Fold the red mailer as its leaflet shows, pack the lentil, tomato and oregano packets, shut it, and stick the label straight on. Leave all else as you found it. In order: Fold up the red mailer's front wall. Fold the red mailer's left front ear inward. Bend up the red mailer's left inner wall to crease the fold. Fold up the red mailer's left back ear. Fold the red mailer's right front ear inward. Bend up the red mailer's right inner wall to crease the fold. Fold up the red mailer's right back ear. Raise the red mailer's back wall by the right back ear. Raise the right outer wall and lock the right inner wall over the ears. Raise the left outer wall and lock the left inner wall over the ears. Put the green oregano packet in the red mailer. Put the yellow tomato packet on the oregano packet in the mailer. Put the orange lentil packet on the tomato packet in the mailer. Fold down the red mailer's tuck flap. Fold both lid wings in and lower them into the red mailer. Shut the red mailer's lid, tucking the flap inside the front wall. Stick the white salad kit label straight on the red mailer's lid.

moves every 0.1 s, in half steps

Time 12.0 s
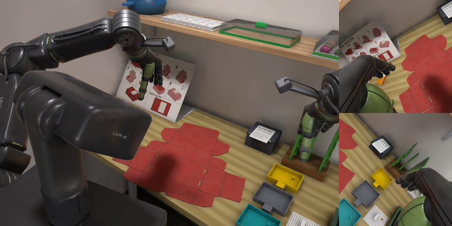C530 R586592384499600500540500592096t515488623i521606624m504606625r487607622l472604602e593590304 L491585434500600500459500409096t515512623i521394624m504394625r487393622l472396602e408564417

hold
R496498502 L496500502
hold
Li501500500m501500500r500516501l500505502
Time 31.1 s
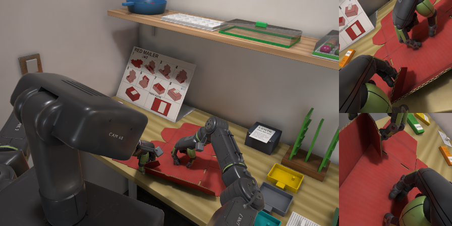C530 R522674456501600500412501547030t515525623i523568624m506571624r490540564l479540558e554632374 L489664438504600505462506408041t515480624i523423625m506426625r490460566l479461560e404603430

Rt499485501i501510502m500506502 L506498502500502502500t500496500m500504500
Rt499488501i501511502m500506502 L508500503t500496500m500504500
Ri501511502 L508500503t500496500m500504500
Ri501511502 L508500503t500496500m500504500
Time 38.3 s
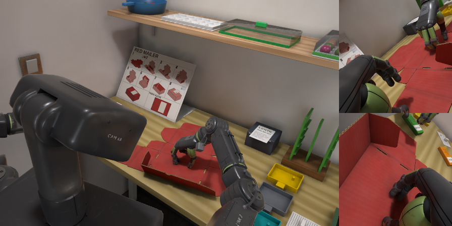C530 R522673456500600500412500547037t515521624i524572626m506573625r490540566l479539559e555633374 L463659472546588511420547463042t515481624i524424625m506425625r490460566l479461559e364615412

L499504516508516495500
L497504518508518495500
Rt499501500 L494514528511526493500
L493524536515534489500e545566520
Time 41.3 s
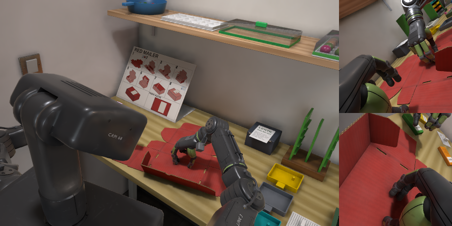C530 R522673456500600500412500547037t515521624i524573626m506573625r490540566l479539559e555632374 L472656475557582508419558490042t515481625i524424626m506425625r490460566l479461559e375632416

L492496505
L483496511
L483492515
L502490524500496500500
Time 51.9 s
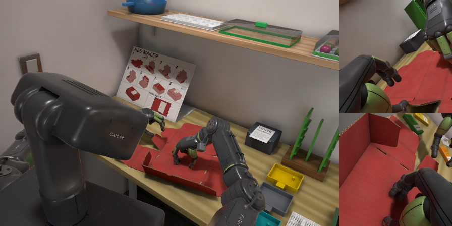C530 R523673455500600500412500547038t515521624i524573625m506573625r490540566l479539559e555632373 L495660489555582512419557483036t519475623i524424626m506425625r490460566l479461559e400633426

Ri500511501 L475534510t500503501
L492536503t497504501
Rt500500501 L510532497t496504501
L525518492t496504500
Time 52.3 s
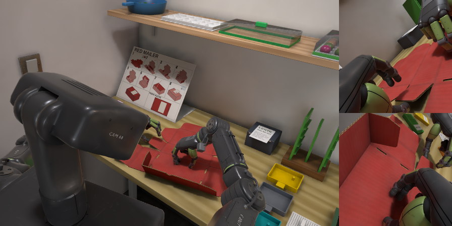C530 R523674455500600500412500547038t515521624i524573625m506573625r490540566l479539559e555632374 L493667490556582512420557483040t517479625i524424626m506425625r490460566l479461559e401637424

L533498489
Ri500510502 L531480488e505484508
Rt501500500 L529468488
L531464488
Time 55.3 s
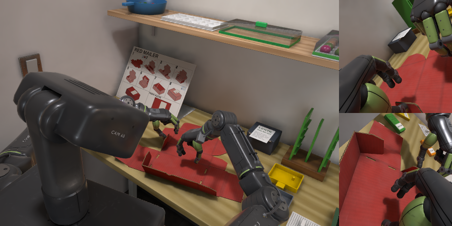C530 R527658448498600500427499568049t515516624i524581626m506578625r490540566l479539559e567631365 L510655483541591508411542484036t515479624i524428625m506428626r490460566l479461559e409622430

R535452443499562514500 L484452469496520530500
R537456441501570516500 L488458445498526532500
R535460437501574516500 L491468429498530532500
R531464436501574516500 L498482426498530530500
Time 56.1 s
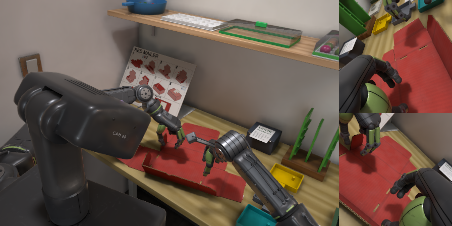C530 R538647421484598513526491596047t515516624i524578626m506578625r490540566l479539559e586633338 L511655458504600500402504520036t515479624i524428625m506428626r490460566l479461560e418607431

R499512438499574510500 L529560458501520514500
R498508444499566508500 L523554466503516512500
R497506456498550506500 L514554477
R496504472498534504500 L505550488500504502500
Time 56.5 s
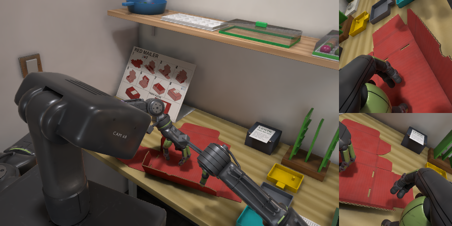C530 R539649411485597521565494576047t515516624i524578626m506578625r490540566l479539559e585636338 L515668452496600501405496530036t515479624i524428625m506428626r490460566l479461560e427612430

R497502486498516502500 L498542496500502500500
L498532498
L498524498
L498524498
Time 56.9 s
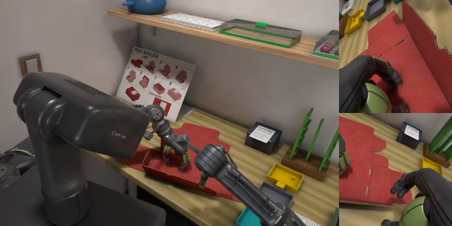C530 R538649410486597521568494573047t515516624i524578626m506578625r490540566l479539559e584636339 L516673452498600501405497530034t515479624i524430625m506430625r490460566l479461560e427616430

R498500502 L496528500
L494530500i500497501m500496501
Li500495502
Lt500500501m500494502
Li500494502m500494502
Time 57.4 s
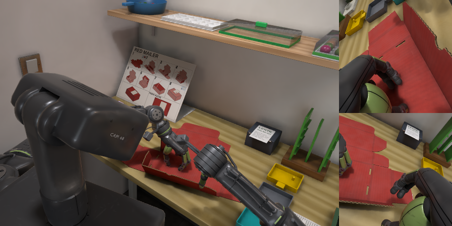C530 R538649410486597520568494573047t515516624i524578626m506578625r490540566l479539559e584637340 L516673452499600501405499530033t515478624i524431624m506430624r490460566l479461560e428617429

Li500493502m500494502
R498500498500504500500 Li500492502m500494502
R493506487502514502500e502490504 L492532499i500492502m500493502
R488514477502526502500e503484510 Lt500501500i500491502
R486524473504538502500e496484522 L492534499i500490502
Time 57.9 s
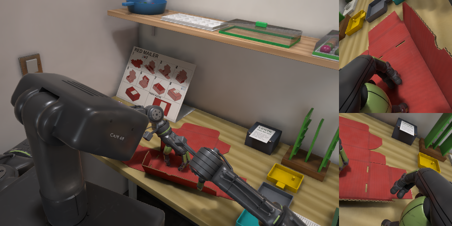C530 R537651407487596523575494566047t515516624i524578626m506578625r490540566l479539559e584635341 L516673452499600501405499530033t515478625i523430625m506428625r490460566l479461560e428617429

R484532473504542504500e496460530 Lt500502500
R489540481502542502500e501436534 Li500489502m501493502
R498548494500540500500e495438538 L494536500t500503500
R502552504500532500500e492464531 Li500489502
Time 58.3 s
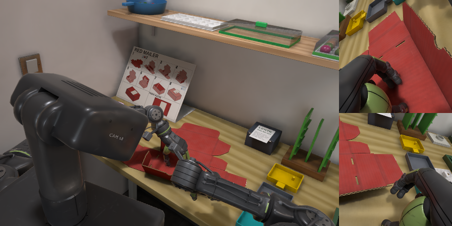C530 R535660403494596528591494540047t515516624i524578626m506578625r490540566l479539559e583625348 L516673452499600501405499530034t515477624i523430625m506428625r490460566l479461560e427617429

R505550512500524502500e488486523 Li500488502
R508544521498514502500e491494515 Lm501494503
R514534529e498494506 Lt500503501i501487503
R517522535500496500500
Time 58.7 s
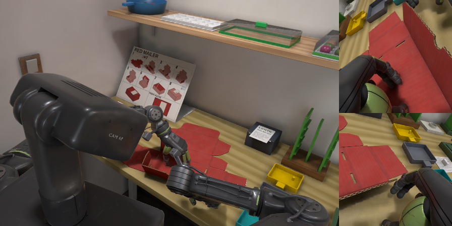C530 R536669407497596528595495529047t515516624i524578626m506578625r490540566l479539559e581622351 L516673452500600501405500530036t515479624i523430625m506427625r490460566l479461560e427617429

R517512537500490500500 Li501486502
R519504536500480500500 Lt500499500m501494502
R521498536500468500500
R515496533500458500500 Lt500498499i500486501
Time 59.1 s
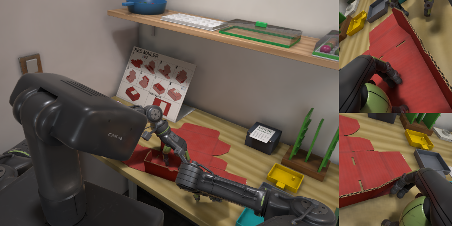C530 R540670415493596527590494543047t515516624i523578625m506578625r490540566l479539559e584621348 L516673452500600501405500530038t515481625i524429626m507427626r490460566l479461560e427617429

R510496531498452500500 Li500486501
R502492528498452498500 Lt500498499i500485501
R496490524496452496500 L496536498
R488488519494452494500i501500500 Li500484501
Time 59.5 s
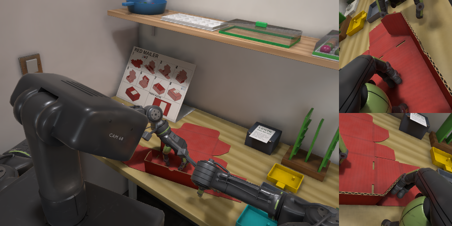C530 R540669420486597522569494572047t515516624i523578625m506578625r490540566l479539559e588618341 L516673452500600501405500530035t515478624i524429625m507427625r490460566l479461560e427617429

R485486515494454494500 Lm500495502
R477484510491462487500
R469482508489470481500 Li500484501
R461484505490478479500 Lt500501501i500483502
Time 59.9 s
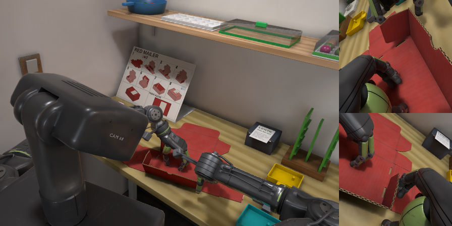C530 R536666422491599512545494589047t515516624i524578625m506578625r490540566l479539559e587614343 L516673452500600501405500530035t515478624i524429625m506427625r490460566l479461560e427617429

R462486501489486481500
R468492498493494487500
R478498498497498492500 Lt500501500i500482501
R490502499
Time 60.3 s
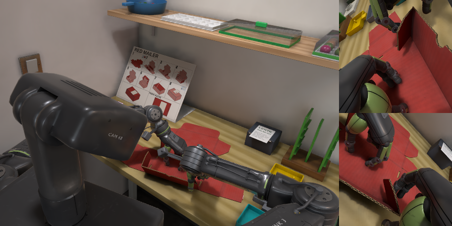C530 R529664421500600506539494592047t515516624i524578626m506578625r490540566l479539559e583612351 L515673452500600501405500531036t515478625i523428625m506426625r490460566l479461560e427617429

hold
Lm501497502
Lt500501500
hold
Lt500501500
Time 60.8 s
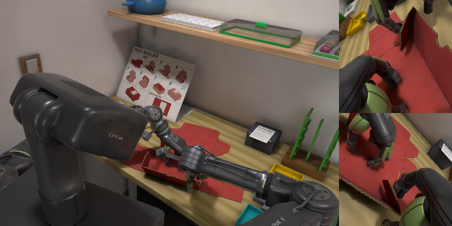C530 R528664421501600506539494592047t515516624i524578626m506578625r490540566l479539559e583612351 L516673452500600501405500531037t515479624i524428625m506426625r490460566l479461560e427617429

Ri500499499
Li501483502m500497503
Lm500498503
Ri500499500
Li501482501
hold
Rt500505500i500500501m500495500
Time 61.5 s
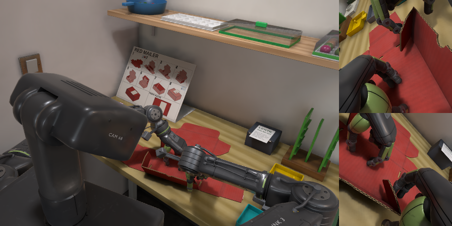C530 R528664421501600506539494592047t515516624i524578625m506578625r490540566l479539559e583612351 L516672452500600501405500531037t515479624i523428626m506427626r490460566l479461560e427617429

R502500502e500490502
R502500504i500501500m500495500e498492502 Lm500498501e510504499
R502500506t500504500m500495500
R502502506t500504500m500495500 Li501482500
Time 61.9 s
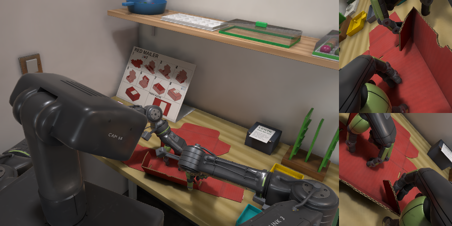C530 R528664422501600506539494592039t515521624i524579625m506572625r490540566l479539559e582611352 L515672452500600501405500531037t515479624i524428626m506427626r490460566l479461560e427617430

R500502506t500504500m500495500
R500500506t500504500m500495500
R499498508498500500500t500504500m500495500
R499498508t500504500m500495500 Lt500499500i501482501m500499502
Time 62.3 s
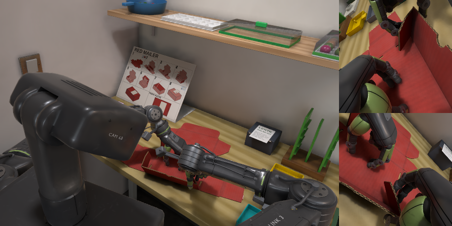C530 R528664423501600505539494592032t515526625i524579625m506566625r490540566l479539559e582611353 L516673452500600501405500531037t515479624i524428625m506427625r490460566l479461560e427617430

R500500506t500504500m500495500
R500500506t500504500m500495500
R499500508t500502499i500499500m500499499 Li501482501
R497500508t501507498i500496500m500497498r500501499l500500499
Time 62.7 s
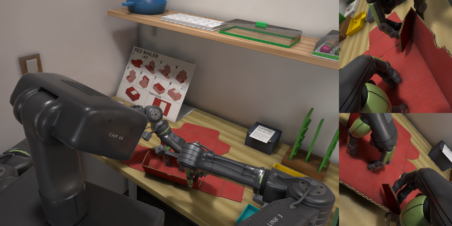C530 R528664424501600505539495592027t515529625i524579625m506562626r490540566l479539559e581611354 L516673452500600501405500531036t515479624i524427625m506427625r490460566l479461560e427617430

R498500506t501512496i499494499m500495497r500500497l500500497
R500500506t501513496i499494499l501500497
R499500508t501508498m500494498r500500497
Rt501501500i500500501m499496499r500500497l501501498
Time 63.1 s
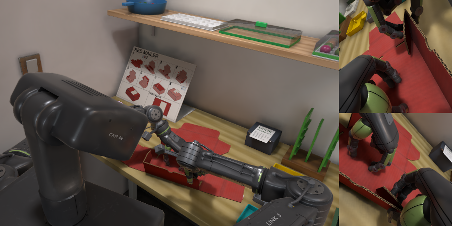C530 R527664425501600505539495592015t514537622i523572624m507560624r490540563l479539557e581611354 L516673452500600501405500531036t515479624i524427625m506427625r490460566l479461560e427617430

R500498506i500500501m499496499l501500498
R500498506t501500500r500500497l500500498
Rt501503500i500498500r500500497l500500498 Li502483501
R500500502500500498500l500500498
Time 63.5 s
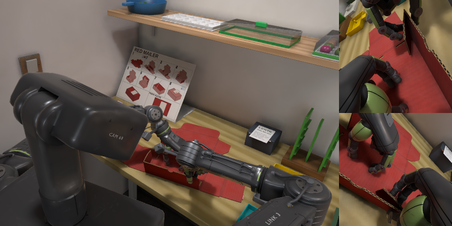C530 R527664426501600505539495592016t514534623i523572625m506558624r490540559l479540554e580611355 L516673452500600501405500531036t515479624i524427625m506427625r490460566l479461560e427617430

Rt502507499i500498500m500497499r500501498l500501498
Rt502508498i500498500m500495499l500501498 Lt500501500
Rt502509497i500497499m500494498
Rt501506498i500498499m500495498r499501499l500501499
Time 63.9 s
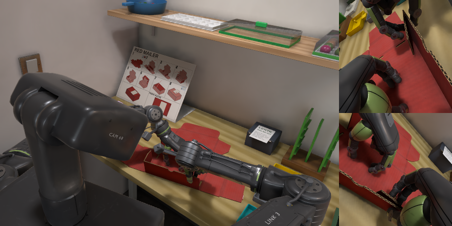C530 R527664426502600505539494592011t515538623i523570625m506557624r491541558l479541552e580610355 L516673452500600501405500531037t515479624i524427625m507427625r490460566l479461560e427617430

Rt501503500i500499500m500496499l500501499
Rm500496499 Lm499498502
Rr500501499
Rt502504499i500499500m500495498 Li501483502
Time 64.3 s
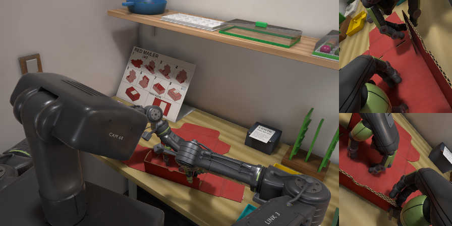C530 R527664426502600505539494592010t514538623i523569625m506556625r490541557l478542551e580610355 L516673452500600501405500531037t515479624i524427625m506427625r490460566l479461560e427617430

Rr500502499
Rt501503499m500497499r500501500
Rt500501500i500501500m499500500r500499500 Lt500499500
R500500500t500498500i500503500m500502500 Li502484501m499499501
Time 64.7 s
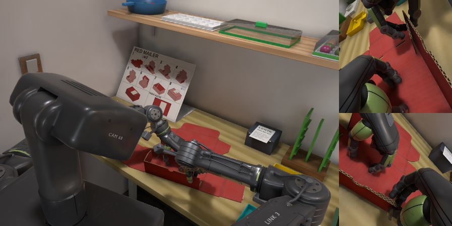C530 R527664426502600505539494592010t515538623i523568625m506556625r490542556l478542551e580610355 L516672452500600501405500530037t515479624i524427626m506427626r490460566l479461560e427617430

Rt500496500i500505500m500504500
Rt500487500i500510500m500514500r500499502l500499501 Li502484500
Rt501481500i500510500m500520499r500499506l500499504 Lm500499500
Ri501505500m500520499r500500505l500499503
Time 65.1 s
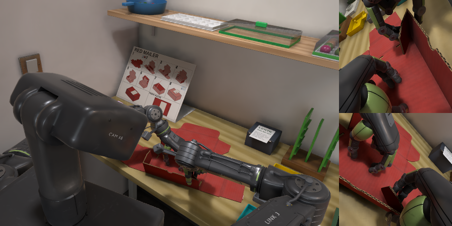C530 R527663425502600505539494592033t514526624i523578625m506569625r490540558l478541552e580610355 L516673452500600501405500530037t515479624i524427626m506427626r490460566l479461560e427617430

Rt501492500m500509500r500500503l501499505
Rt500499501i501498501m500500501r500500502l500500503 Li501485501
Rm500496501r500500502l500500503
Rr500500502l500500502 Lt500501500m500500501
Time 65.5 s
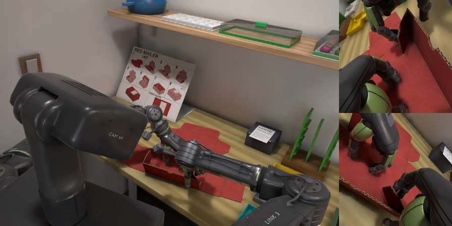C530 R527663426502600505539494592045t515518624i524578626m506577625r490540562l478540557e580610355 L516673452500600501405500530037t515479624i524427625m506427625r490460566l479461560e427617430

Rr500500502
R502500500r500500502
Rr500500502l501500501
R500498498r500500502 Li500486501
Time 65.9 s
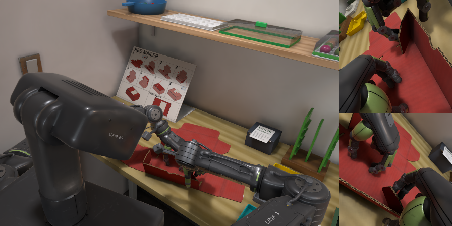C530 R527663425502600505539494592043t515519625i524578626m506576625r490540565l478540558e580610355 L516673452500600501405500530037t515479624i524427625m506427625r490460566l479461560e427617430

R500498496l500499501
R502498496l500499501
R504498494500500502500i500499499
R511500493 Lm501499501
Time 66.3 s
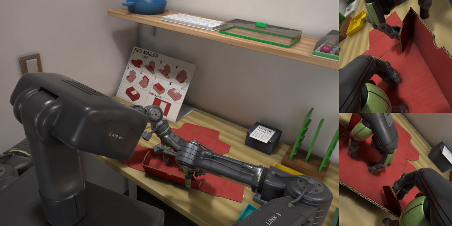C530 R527663424502600505539494592043t515519625i524578625m506576625r490540566l479539560e581610354 L516673452500600501405500531037t515479624i524427625m506427625r490460566l479461560e427617430

R519502491502500504500 Li500486502
R525502490504502506500
R531502490505504510500i499500500 Lt500500501
R539502491507508515500
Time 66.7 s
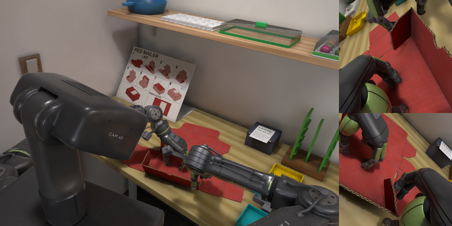C530 R532663422496600509541494591043t515519625i524577625m506576625r490540566l479539560e585612348 L516673452500600500405500530037t515479625i524427626m506427625r490460566l479461560e427617430

R545502493509512519500i500501500
R553500492511514519500i500499500e527506442 Lt500500499
R559496487509514515500i501498500
R561490487510502507500
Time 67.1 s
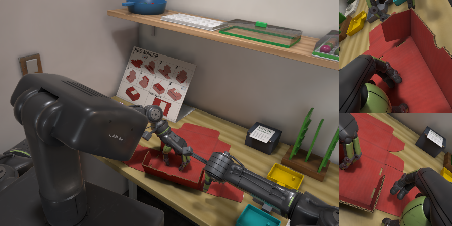C530 R544663420486598516550493586042t515519625i524576625m506576625r490540566l479539560e591613335 L516673452500600500405500530037t515479624i524427626m506427625r490460566l479461560e427617430

R565486495514478497500
R566482503521456490500 Li500487501
R567480509525442486500
R559482511525442486500e511482433
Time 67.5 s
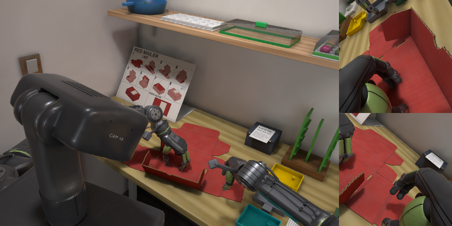C530 R558659420486595527518476595042t515519625i524576625m506576625r490540566l479539560e595613317 L516673452500600500405500530036t515479624i524428625m506428625r490460566l479461560e427617430

R543490511521456490500e505480462
R529496512514470495500
R523502512512474497500
R525502512512476497500 Lm500498501
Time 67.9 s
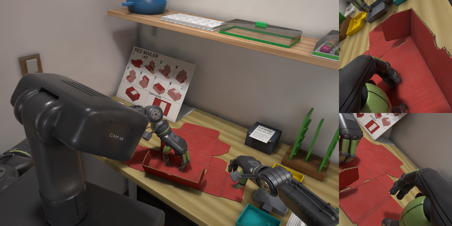C530 R564658423483593534494465593042t515519625i524576625m506576625r490540566l479539560e595610312 L516673452500600500405500530036t515479624i524428625m506428625r490460566l479461560e427617430

R525502512512476497500
R525504512512476497500 Li501486501
R523506514512476497500
R521506514514476497500
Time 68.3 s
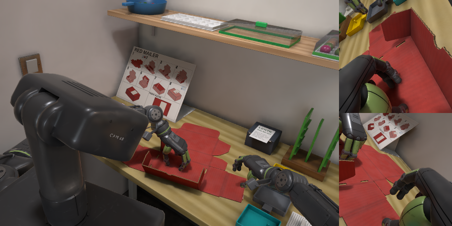C530 R569659425478590539477457587042t515519625i524576625m506576625r490540566l479539560e595613312 L516673452500600501405500530036t515479624i524428625m506428625r490460566l479461560e427617430

R521506514514476499500e495554510 Lm500497501
R521506514512476499500e493554513
R523508516512474497500e490552523
R531518520518468497500
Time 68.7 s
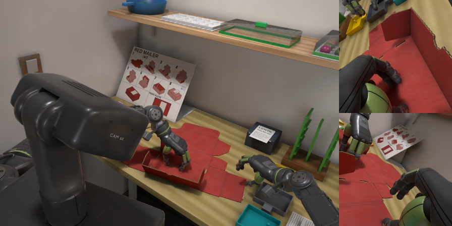C530 R574660428472586543461449577042t515519625i524576625m506576625r490540566l479539560e594624315 L516673452500600501405500530036t515479624i524427625m506428625r490460566l479461560e427617430

R533528521520464500500 Li501486502
R519538516514476499500 Lm500497502
R503540510506490498500e484538523
R496534506
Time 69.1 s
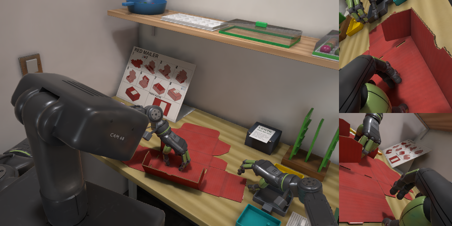C530 R577668431465582546451442565042t515519625i524576625m506576625r490540566l479539560e590634323 L516673452500600500405500530036t515479624i524428625m506428625r490460566l479461560e427617430

R492524505
R487512509
R483506509
R485502507
